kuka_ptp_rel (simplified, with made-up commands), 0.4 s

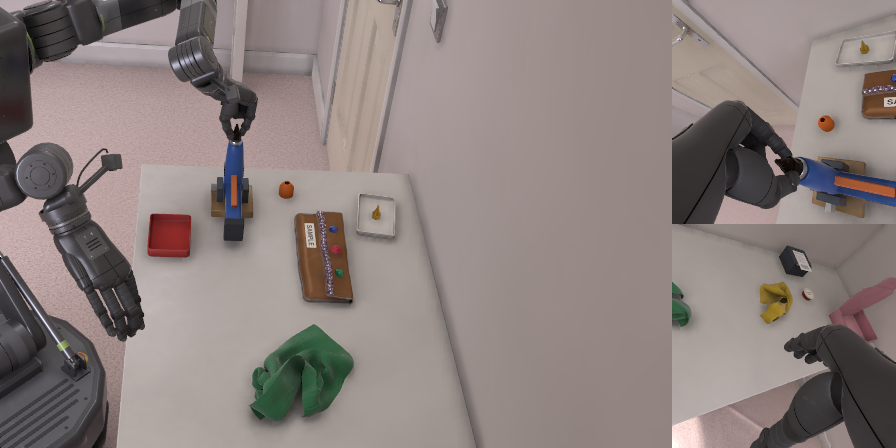R joints 97 28 -71 82 -119 88 -130, 603 -120 302, 0 0 -100, 100 0 0, 96, tips 15 -12 123, 21 106 124, 4 106 125, -13 107 122, -28 104 102. L joints 121 81 -113 130 66 -112 123, 341 433 196, 1 -1 -100, -16 -99 1, 5, tips 14 -33 124, 15 -60 126, 7 -45 63, -10 -43 56, -22 -42 50. Torso joints 282. Base. Camera 1340 -702 1316, -40 63 -66, 77 63 13

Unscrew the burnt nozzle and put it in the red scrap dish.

R: PTP_REL {A1 0.47, A2 -0.15, A3 0.15, A4 -0.08, A5 0.16, A6 0.38, A7 -0.04}
L: PTP_REL {A1 12.02, A2 -7.14, A3 -14.39, A4 -6.28, A5 12.04, A6 -0.48, A7 16.80}
L: GRIP(0.0)
SET_torso({t1 -3.1})
